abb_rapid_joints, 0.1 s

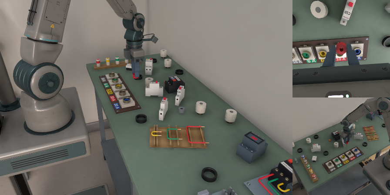R joints -29 20 -3 122 2 38 25, 430 186 922, 1 0 -100, 1 -100 0, 25. Torso joints 502. Base. Camera 136 -729 1378, 30 80 -52, 94 -35 0
MoveAbsJ [-29.3,20.0,-3.0,121.5,1.7,38.1,24.5], vmax, fine, tool0;
g_MoveTo 25.0;
Set_torso [501.5];
Set_base [0.0,0.0,0.0];

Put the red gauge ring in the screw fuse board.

MoveAbsJ [-32.8,18.4,-2.1,128.8,1.6,32.8,28.9], vmax, fine, tool0;
g_MoveTo 0.1;
